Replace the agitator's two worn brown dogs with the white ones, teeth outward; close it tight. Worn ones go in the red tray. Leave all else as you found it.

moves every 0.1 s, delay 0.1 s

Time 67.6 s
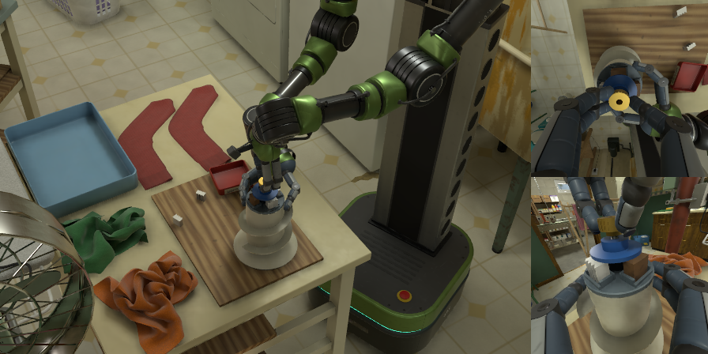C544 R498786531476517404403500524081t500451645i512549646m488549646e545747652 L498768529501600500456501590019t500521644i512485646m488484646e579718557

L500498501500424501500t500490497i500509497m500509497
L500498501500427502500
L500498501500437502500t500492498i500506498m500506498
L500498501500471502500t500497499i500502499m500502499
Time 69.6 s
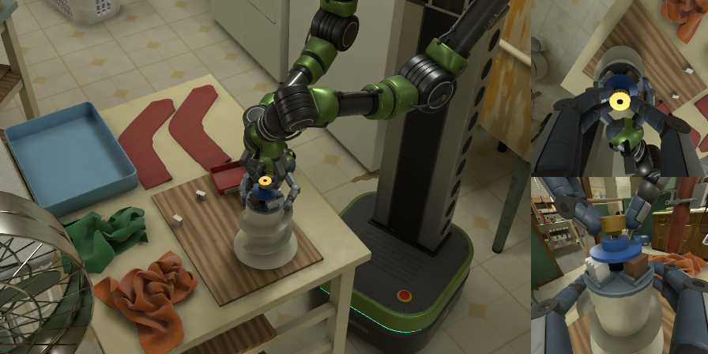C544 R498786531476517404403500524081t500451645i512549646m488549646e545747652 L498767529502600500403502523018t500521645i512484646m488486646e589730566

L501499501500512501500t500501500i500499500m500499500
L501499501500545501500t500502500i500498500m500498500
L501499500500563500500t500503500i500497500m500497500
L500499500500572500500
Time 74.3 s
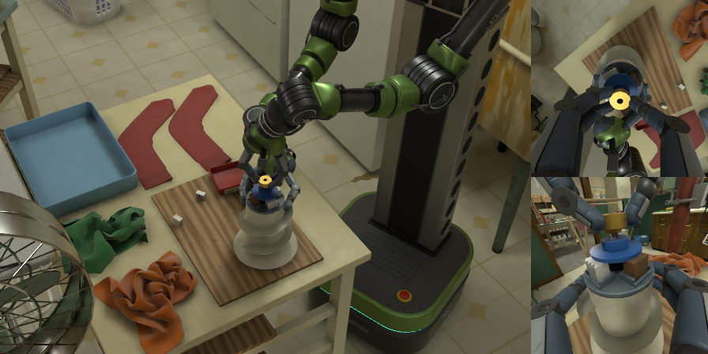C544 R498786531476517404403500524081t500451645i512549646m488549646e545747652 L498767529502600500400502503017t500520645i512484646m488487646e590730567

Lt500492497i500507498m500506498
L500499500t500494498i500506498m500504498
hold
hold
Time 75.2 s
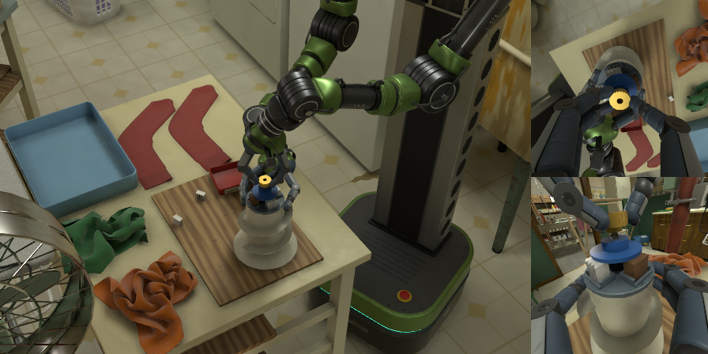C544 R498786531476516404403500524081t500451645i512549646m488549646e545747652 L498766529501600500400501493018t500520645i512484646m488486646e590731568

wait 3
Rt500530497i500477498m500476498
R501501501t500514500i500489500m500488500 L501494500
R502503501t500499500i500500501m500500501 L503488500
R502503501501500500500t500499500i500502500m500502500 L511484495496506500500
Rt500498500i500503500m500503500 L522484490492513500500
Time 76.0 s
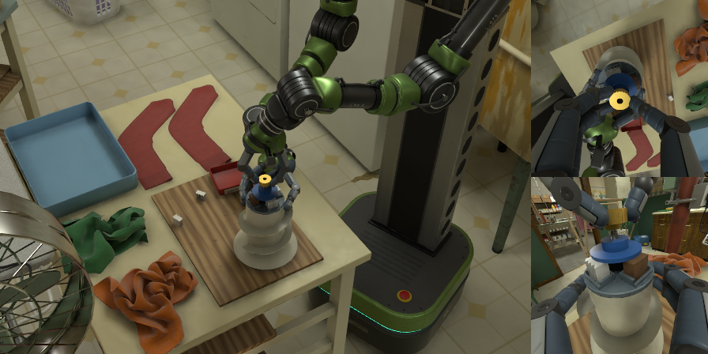C544 R498786531476516404403500524084t500449645i512550647m488550646e545747652 L498764529500600500400500493018t500520645i512484646m488486646e590731568

Rt500497500i500503500m500503500 L535490483486523501500
Rt500492500i500508500m500508500 L545498478481531502500t500493498i500507498
Rt500491500i500508500m500508500 L546511478478536504500t500491497i500508497m500506498
L542523481478538506500t500490497i500509497m500507498
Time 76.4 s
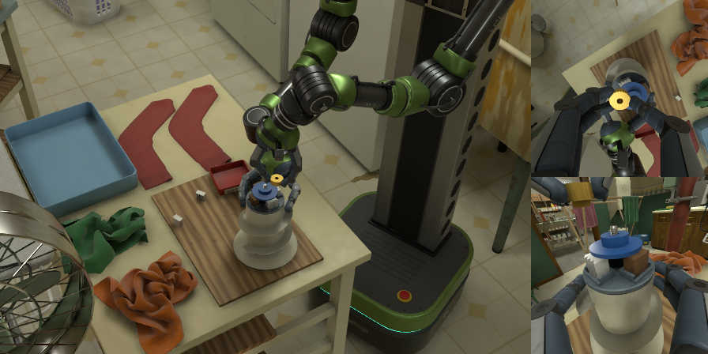C544 R498787531476517404403500524092t500445645i512554647m488554646e545747652 L506762524498599488401500512017t500520645i512484646m488486646e596735569

L534535485478538509500
Rt500499500 L527545488479539511500
L522553491480539514500m500508497
R500498500 L518559492482539516500t500492497m500507498
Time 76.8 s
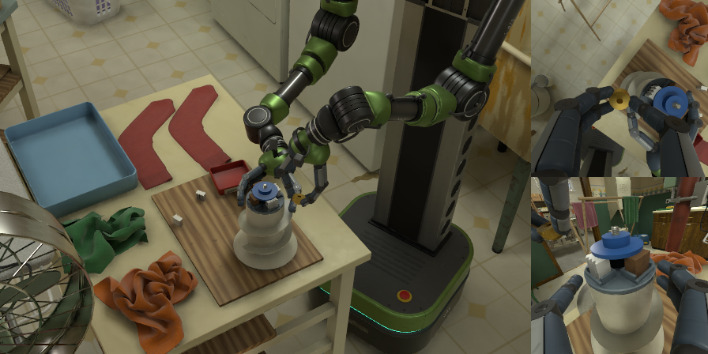C544 R498787531476517404403500524104t500439645i512560647m488560646e545747652 L518773518477592467417500556017t500520644i512484646m488486646e616744575

R501492500504502499500 L515563493483539517500t500493497i500508497m500506498
R501484499509504498500 L514565494485538519500t500493498i500507498m500505498
R502474498515506496500 L512564494487537520500t500494498
R501467498520508494500 L512560495490535520500t500493498m500506498
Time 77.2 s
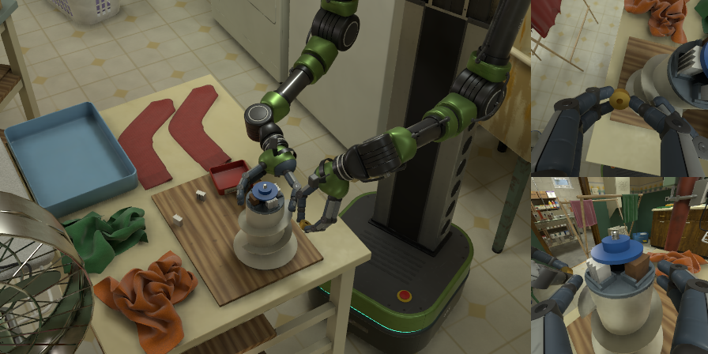C544 R498785530475521405403500525104t500439645i512560647m488560646e546747653 L522790515451581467444500583017t500520644i512484646m488486646e623745577

R501464498522509493500 L509547496493528517500t500491497i500509497
R501465498523510492500 L507533497495521513500t500490496m500507497
R500470498523511492500 L504518499497512508500
R500474499523511491500t500504500i500495500m500495500 L502508500t500494499i500506498m500505499
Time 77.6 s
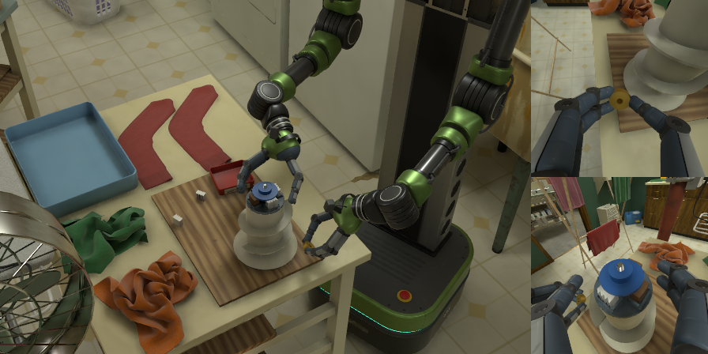C544 R498776530470543415406500533104t500439645i512560647m488560646e548748654 L524807514428567481474499596017t500520644i512484647m488486646e622744571

R500480499523511490500t500512500i500488500m500487500 Li500507498
R500485500523510489500t500512500i500488500m500487500
R500490499523510488500t500512500i500488500m500487500 Lt500493498m500505498
R500493499523510488500t500512500i500488500m500488500
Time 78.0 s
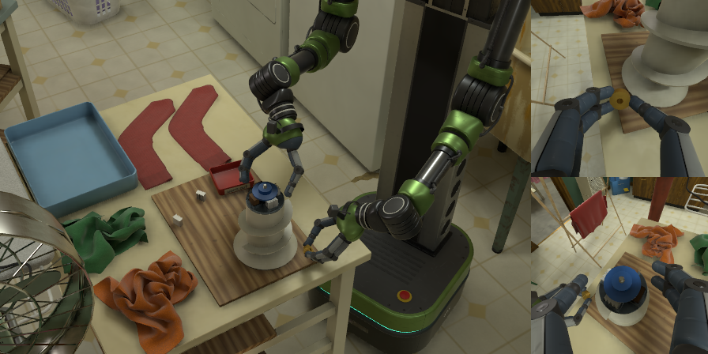C544 R498769529467566432410500544085t500448646i512550646m488550646e545747648 L525809514425564484479500598018t500520645i512484647m488487646e621743570

R500494499522510488500t500512500i500488500m500488500
R500495499522510487500t500512500i500488500m500488500
R500495499521510487500t500512500i500488500m500488500
R499496499521510486500t500503500i500498500m500498500
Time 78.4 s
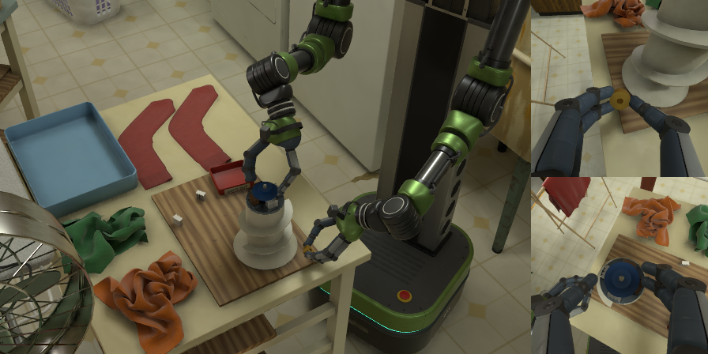C544 R498768529471584454415500553057t500462646i512537647m488536646e539744638 L524809514425564484479500598017t500520645i512484647m488487646e621743569

R499495499521510485500t500511498i500491499m500492499
R499495499520510485500t500505500i500495500m500496500
R499495499520510484500t500510498i500492499m500492499
R499496499519510484500t500500501i500499501m500499501
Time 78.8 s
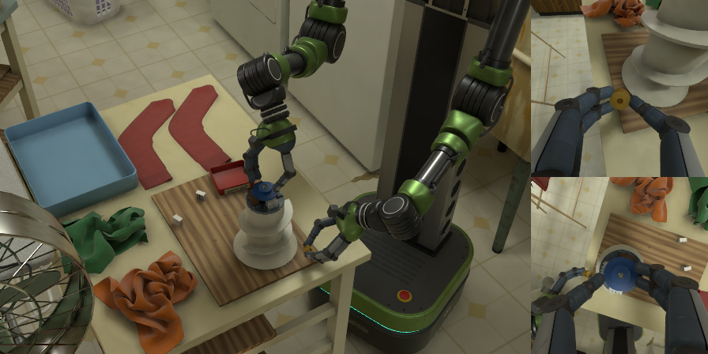C544 R498767529483596479422500563037t500473645i512527646m488527646e532738623 L524809514425564484479500598017t500520645i512484647m488487646e621743570

R499496499517509486500
R500497500514507488500
hold
hold
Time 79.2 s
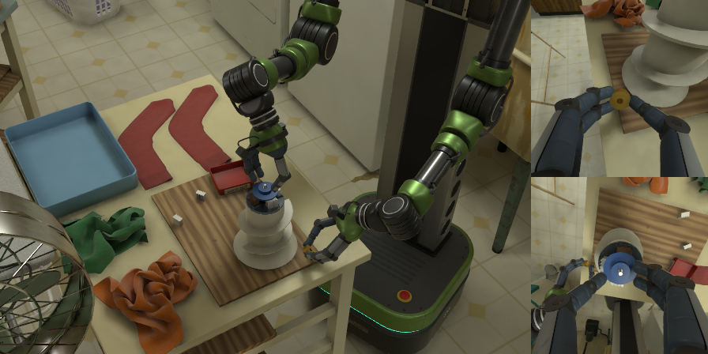C544 R498767529498600498429499570037t500473646i512527647m488527647e527732615 L524809514425564484479500598017t500520645i512484647m488487646e621743570

R500499501502501498500
hold
R500499501
hold
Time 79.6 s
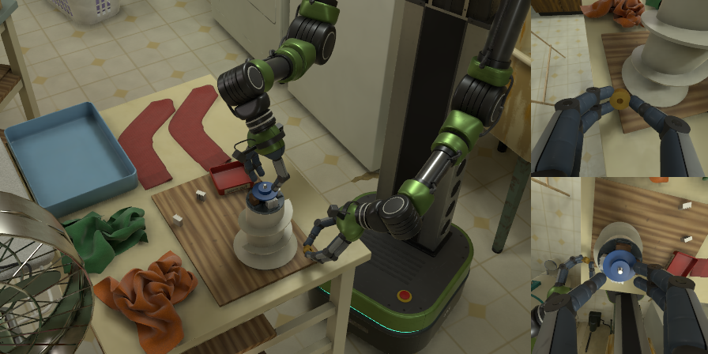C544 R498766529500600501429499571037t500473646i512527647m488527647e526732614 L525809514425564484479500598017t500520645i512484647m488487646e621743570

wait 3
R500499502 L500499502
hold
hold
L500499501
hold
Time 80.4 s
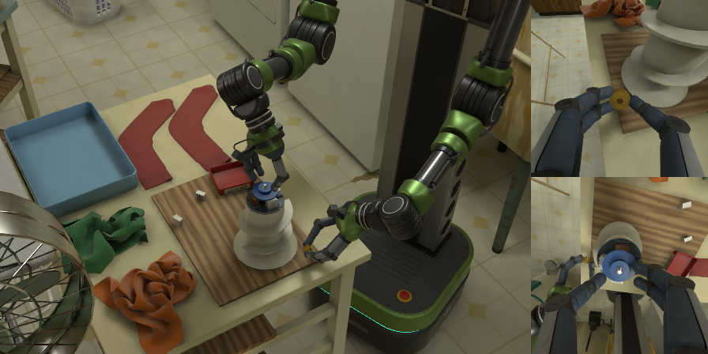C544 R498766529500600501430499571037t500473646i512527647m488527647e526732614 L524809514425564484479500598017t500520645i512484647m488487646e621743570

hold
R501504500499500500500
R501509499498500500500t500505500i500495500m500495500
R501512499t500506500i500494500m500494500
R500512500i500494500m500494500
R500509500t500505500i500494500m500494500
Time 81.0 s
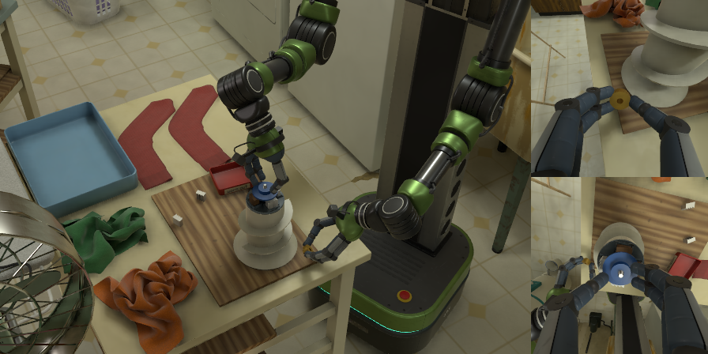C544 R498769528500600500429500571028t500477646i512523647m488523647e527732615 L524809514425564484479500598017t500520645i512484647m488487646e621743570

Rt500504499i500496499m500497499
Rt500502500i500498500m500497500
Rt500504499i500496499m500497499
Rt500508497i500493498m500494498
Rt500512495i500489496m500491496
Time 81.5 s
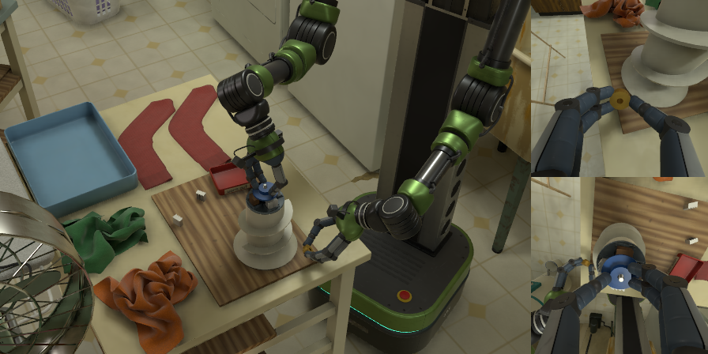C544 R498771528500600499430501571022t500480646i512520647m488519647e527732615 L524809514425564484479500598017t500520645i512484647m488487646e621743570

Rt500511496m500491497
Rt500511496m500491497
R501498502t500512496i500489497
R501493502
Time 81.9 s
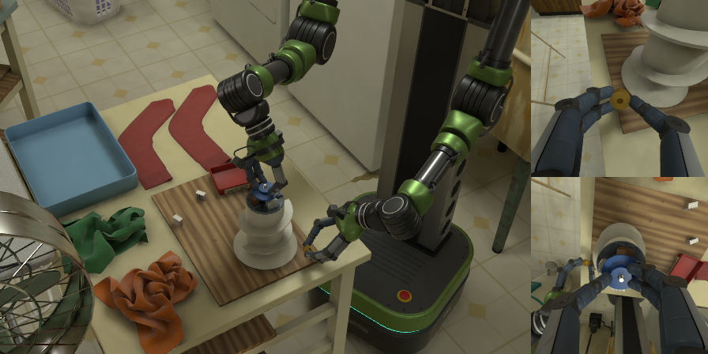C544 R498771528500600499430501571020t500482645i512519646m488518646e527733615 L524809514425564484479500598017t500520645i512484647m488487646e621743570

R501486502500499501500
R500478503500497503500
R500474506500494506500
R499478512500486514500
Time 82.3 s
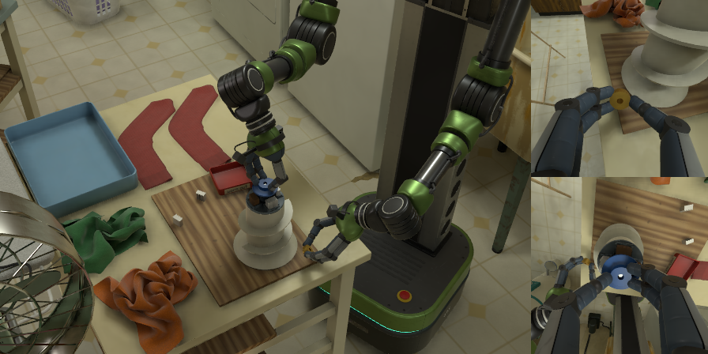C544 R498766529498600499428499569020t500482645i512518647m488518646e527732615 L524809514425564484479500598017t500520645i512484647m488487646e621743570

R499486518500478521500
R498495523498470527500
R498502526497466530500
R497507527496462529500
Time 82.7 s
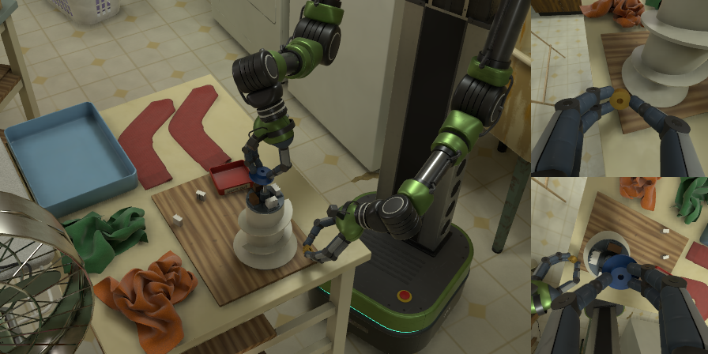C544 R496763535473596493414479547020t500482645i512518647m488518646e532736620 L524809514425564484479500598017t500520645i512484647m488487646e621743570

R497510527497460528500
R496512526499458525500
R496513524501457524500
R496515523503456523500
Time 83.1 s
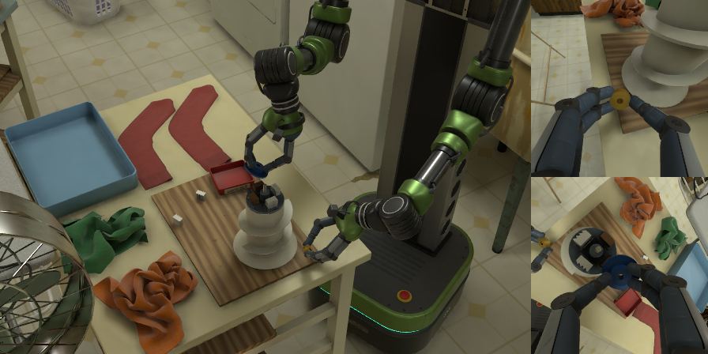C544 R495766542454585474412454508020t500482645i512518647m488518646e539742631 L524809514425564484479500598017t500520645i512484647m488487646e621743570

R496516522505456522500
R496517521505456522500
R496518520505456521500
R496520520506455519500
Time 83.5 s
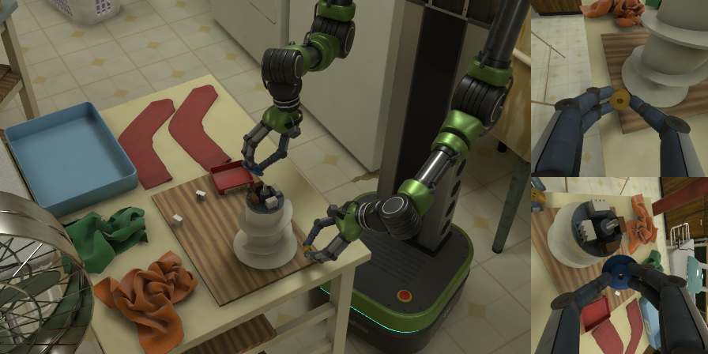C544 R493771547451576457428437472020t500482645i512518647m488518646e542745639 L524809514425564484479500598017t500520645i512484647m488487646e621743570

R496522519507454517500
R496523517509454515500
R496523515511454513500
R496524513513454513500
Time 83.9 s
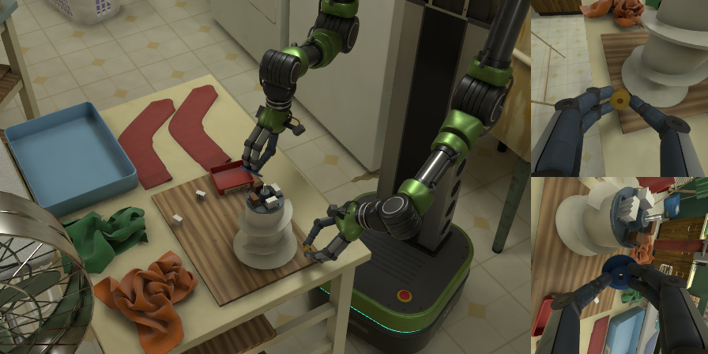C544 R492778553463572441463430439019t500482645i512518647m488518646e545747648 L524809514425564484479500598017t500520645i512484647m488487646e621743570

R496523512515455513500t500511496i500490496
R497524510516455513500
R498524509517455513500
R498524507517455512500
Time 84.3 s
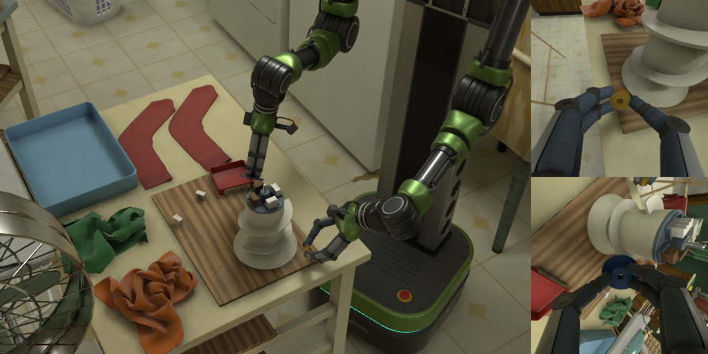C544 R491785556483577439508439421019t500482645i512518646m488518646e545747649 L524809514425564484479500598017t500520645i512484647m488487646e620743569

R498525506518455512500
R498525505519455511500
R498526503521456509500
R499527502523457509500
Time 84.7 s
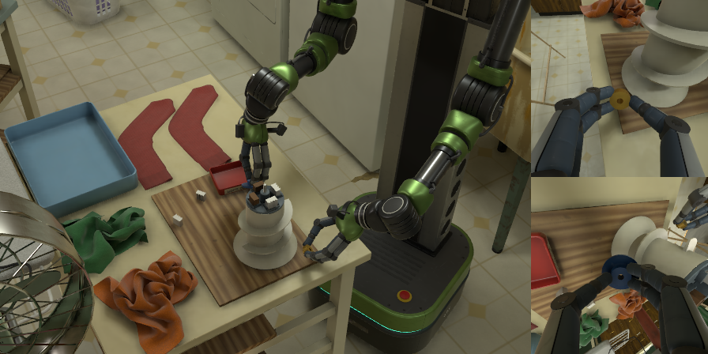C544 R490794558500587451553459426019t500482645i512518646m488518646e544746647 L524809514425564484479500598017t500520645i512484647m488487646e621743570

R499527500525458509500
R500530500527460510500
R501533500527462511500
R501536500523468511500
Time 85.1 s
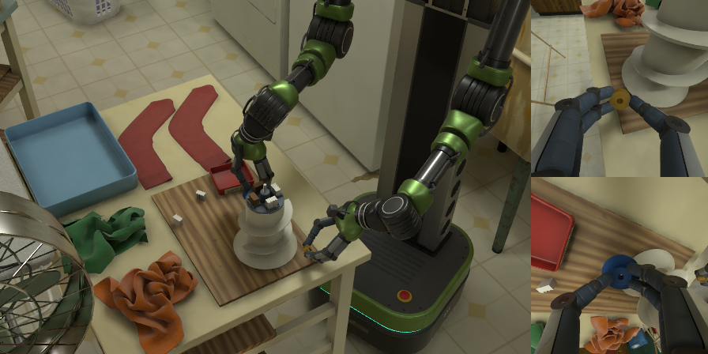C544 R490803558507597479585483450019t500482645i512518646m488518646e541745639 L524809514425564484479500598017t500520645i512484647m488487646e621743570

R501537500517475510500
R501533501511484507500
R501526501
R501517501
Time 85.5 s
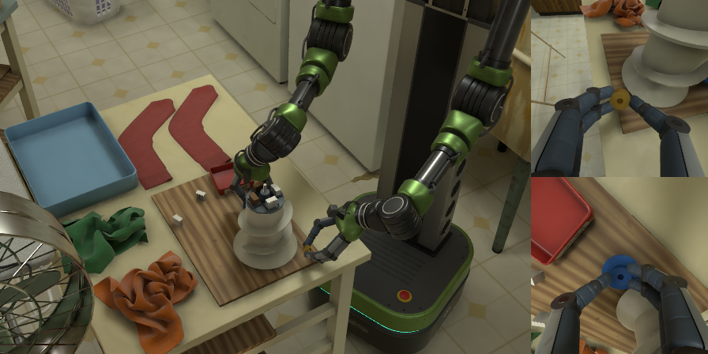C544 R490815558501600499596499472019t500482645i512518646m488518646e540743633 L524809514425564484479500598017t500520645i512484647m488487646e621743570

hold
hold
hold
hold
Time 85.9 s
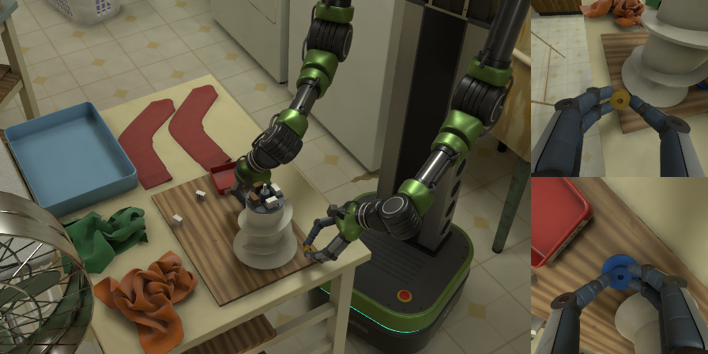C544 R490818558500600500597500474020t500482645i512518646m488518646e540743632 L524809514425564484479500598017t500520645i512484647m488487646e621743570

Rt500509497i500492497m500493498
Rt500503499i500497499m500498499
Rt500499500i500501500m500501500
Rt500498500i500502500m500502500
Rt500497500i500503500m500503500
Rt500496500i500504500m500504500
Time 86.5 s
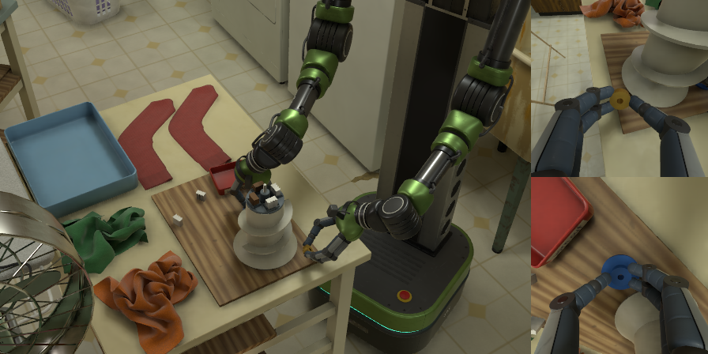C544 R490818558500600500597500474023t500480645i512520646m488519646e540743632 L524809514425564484479500598017t500520645i512484647m488487646e621743570

Rt500494500i500507500m500507500
Ri500507500
Ri500506500
Ri500504500m500503500
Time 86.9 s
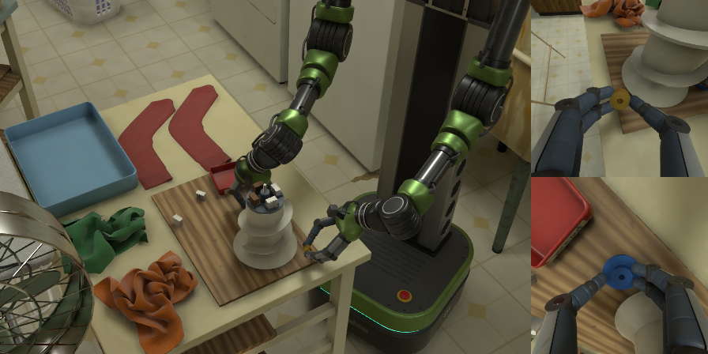C544 R490818558500600500597500474034t500474645i512526646m488525646e540743632 L524809514425564484479500598017t500520645i512484647m488487646e621743570

R500498501m500502501
R500492501i500501501
R500483501499498500500t500502501i500498501m500497501
R501469498499493501500i500496501m500496500
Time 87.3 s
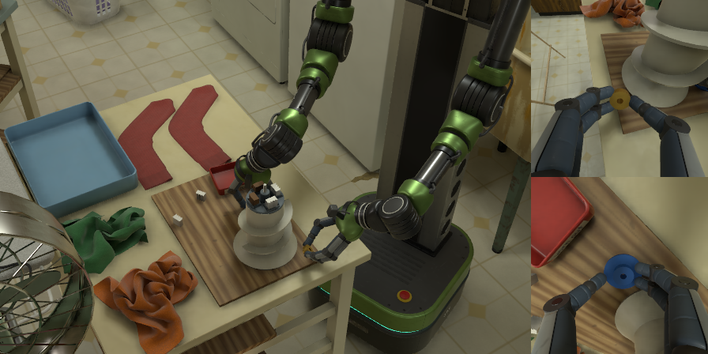C544 R490817558500600500597500474039t500473645i512529647m488528647e540743632 L524809514425564484479500598017t500520645i512484647m488487646e621743570

R501455495497486501500i500495500
R502443491496477502500t500504499i500496499m500496499
R503434488494468502500t500501500m500499500
R503430485493462502500i500499500
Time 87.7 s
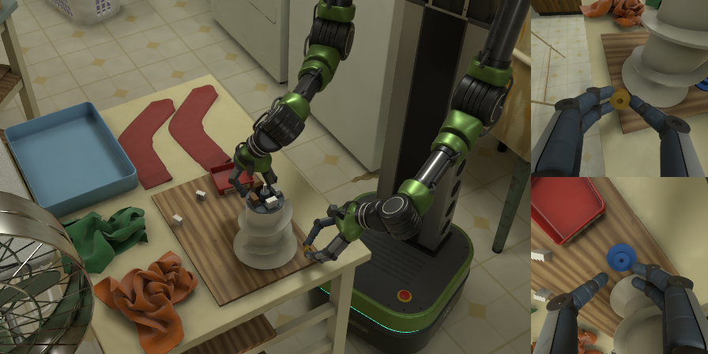C544 R490803556499600497599501490031t500476645i512524647m488524647e541744635 L524809514425564484479500598017t500520645i512484647m488487646e621743570

R503428483492459502500t500499500
R502429480491457501500t500499500
R502432476491456500500
R503444468491456499500
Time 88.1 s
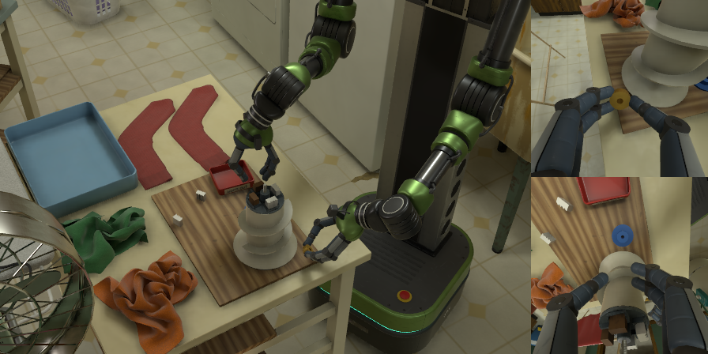C544 R491779549502599487592503539031t500476646i512524647m488524647e542745639 L524809514425564484479500598017t500520645i512484647m488487646e621743570

R504459462492459499500
R504481465494469499500
R503497474496480499500
R502504486497489499500
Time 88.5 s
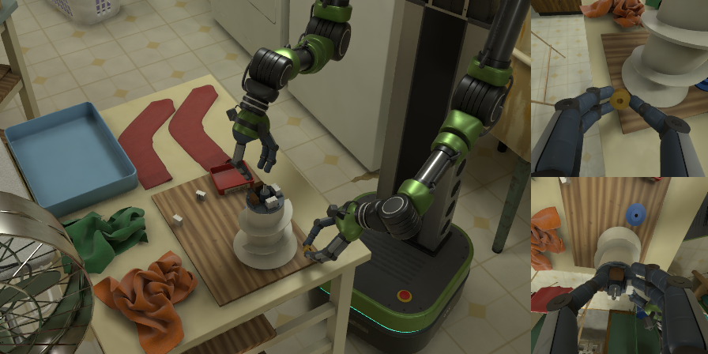C544 R492769539508598483573506568032t500475646i512524647m488524647e538743634 L524809514425564484479500598017t500520645i512484647m488487646e620743569

hold
hold
hold
hold
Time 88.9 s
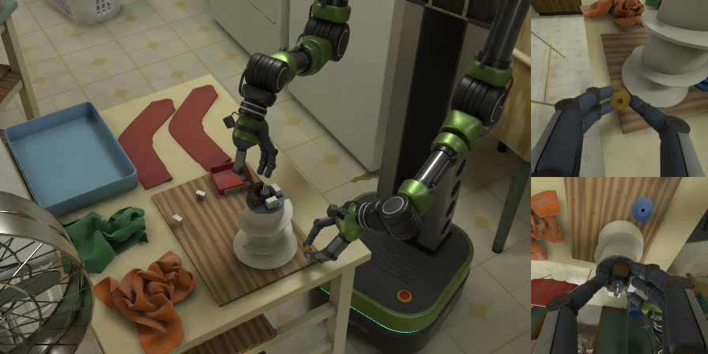C544 R493770536510598481568507573032t500475646i512524647m488524647e537743633 L524809514425564484479500598017t500520645i512484647m488487646e621743570

R500505499
R500511499501501500500t500505500i500495500m500495500
R500515499m500494500
R501515500t500505500i500494500m500494500
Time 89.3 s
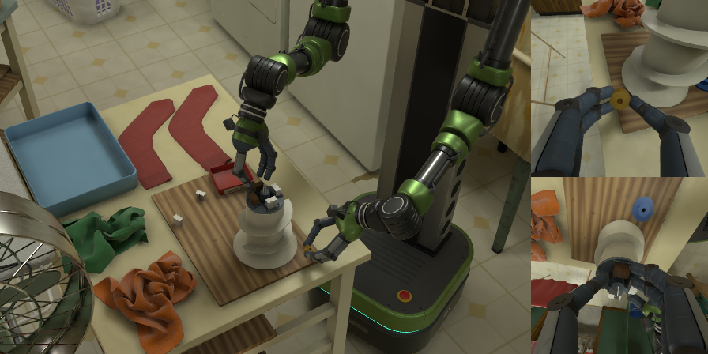C544 R492773536510598482568506573027t500478646i512522647m488522647e537743633 L524809514425564484479500598017t500520645i512484647m488487646e621743570

Rt500505500i500495500m500495500
Rt500504499i500497499m500497499
R500502501t500506498i500496498m500495498
Rt500506497i500496498m500494497
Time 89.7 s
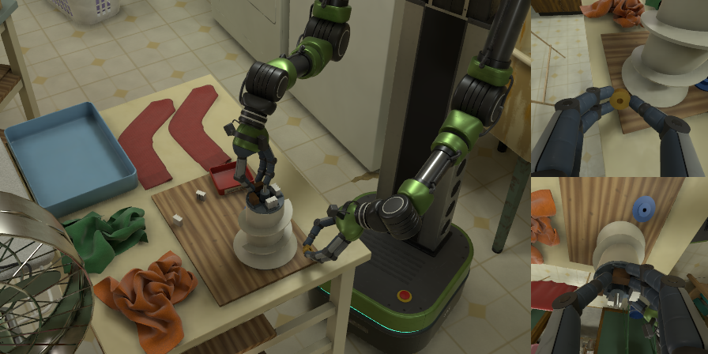C544 R493776536510598482569506572018t500482646i512516646m488518647e538743633 L524809514425564484479500598017t500520645i512484647m488487646e621743570

Rt500507498i500495499m500492498
Rt500507498i500496499m500491498
Rt500507498
Rt500508497i500498499m500490497
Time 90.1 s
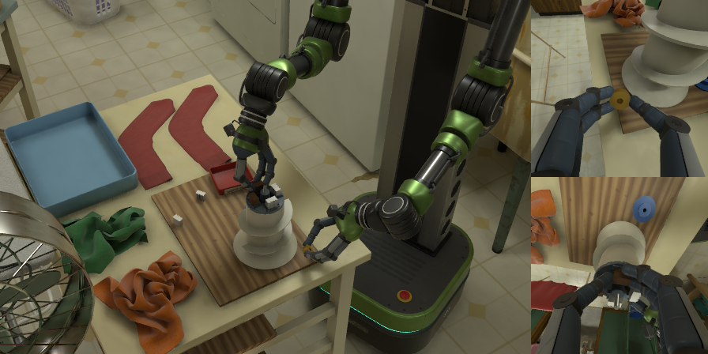C544 R492776536510598482569506572014t500484645i512512645m488518647e538743633 L524809514425564484479500598017t500520645i512484647m488487646e621743570

R501499501t500509497m500489497
R501493501i500498500
R500487503
R497484510500502500500m500487496
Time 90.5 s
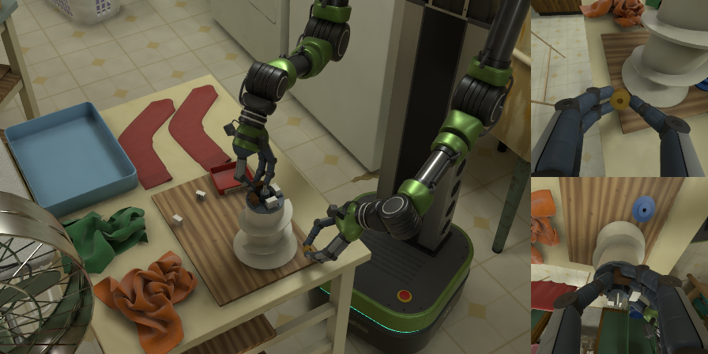C544 R493775536510598482569506572013t500485645i512510644m488519647e538743633 L524809514425564484479500598017t500520645i512484647m488487646e621743570

R494488521500505500500t500507498m500488496
R490505534500509500500t500505498i500501500m500489496
R487522544500511500500t500504499m500490497
R484535551500513500500t500503499i500502501m500491497
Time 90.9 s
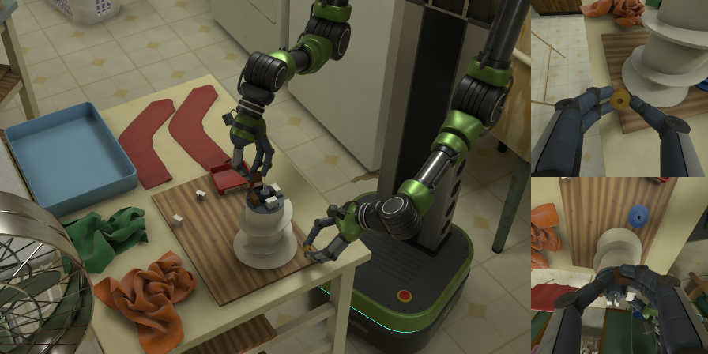C544 R490774544509598481574506567013t500485645i512510644m488519647e539744639 L524809514425564484479500598017t500520645i512484647m488487646e621743570

R483541554500514500500i500502501
R482544555500514500500m500490497
R483545555500514500500
R483545555500514500500
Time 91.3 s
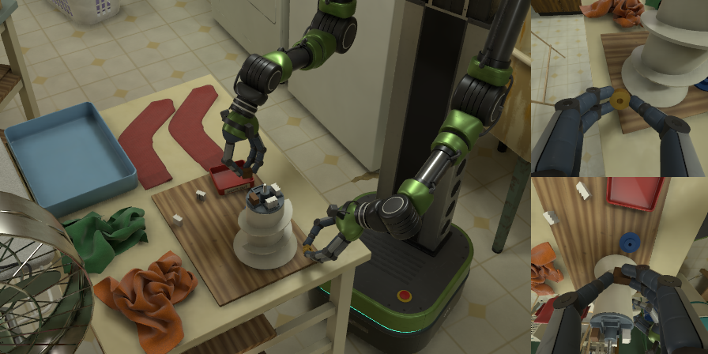C544 R485786559507598480582506557014t500484645i512511645m488519647e544747648 L524809514425564484479500598017t500520645i512484647m488487646e621743570

R484545554500514501500
R484544552500514501500
R486542548500512501500
R489536537500509500500t500505499
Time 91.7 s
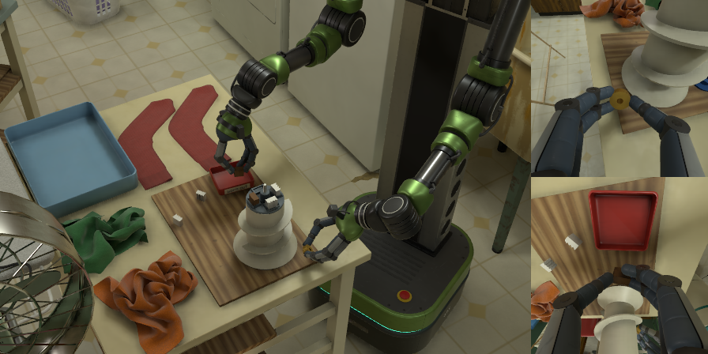C544 R479800575504598479590506544014t500484645i512511645m488518647e550748658 L524809514425564484479500598017t500520645i512484647m488487646e620743569

R494528524501506500500
R497517512
Rm500492497
Rt500504499i500501500m500493498
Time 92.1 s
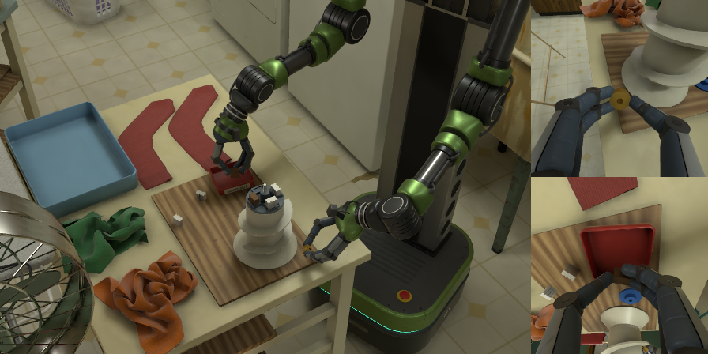C544 R477809583502598480593506538014t500484645i512511645m488518647e553748662 L524809514425564484479500598017t500520645i512484647m488487646e620743569

Rt500503499i500502500
Rt500502499m500494498
hold
Rt500504498m500492497
R499499498t500507498i500498500m500491497
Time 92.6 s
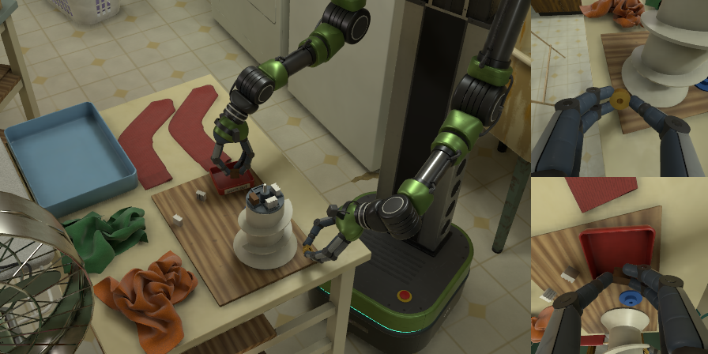C544 R477809583502598480593506537016t500483645i512513645m488518647e553748662 L524809514425564484479500598017t500520645i512484647m488487646e620743569

R498498496499500501500t500509497i500496499m500489497
R498498496t500510496m500489496
R499498497t500509497i500497499m500488496
Rt500507498i500499500m500489497
